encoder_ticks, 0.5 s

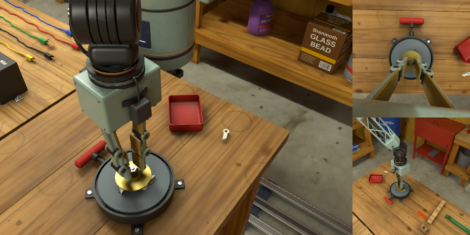R joints -38 44 95 0 42 135, 682 508 95, 0 0 -100, -99 12 0, 26. Torso joints 151. Camera 963 853 660, -55 -45 -70, -62 78 -1
1616,2547,3125,2046,2521,3581,26,151

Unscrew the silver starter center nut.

1616,2547,3125,2046,2521,3575,0,151
